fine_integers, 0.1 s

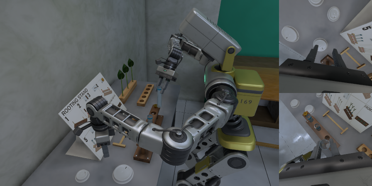R 332 30 229, 29 50 -82, 86 -51 0, 27. L 474 410 155, 0 0 -100, 49 -87 0, 48. Base. Camera 171 854 722, 27 -81 -52, -96 -29 -4
33173,3032,22898,-23789,-13602,-7523,2715,47395,40995,15491,30373,7903,26,4816,0,0,0

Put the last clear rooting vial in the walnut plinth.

33345,3185,22854,-23820,-13554,-7504,2353,47390,41010,15482,30380,7875,26,4816,17,-3,-1
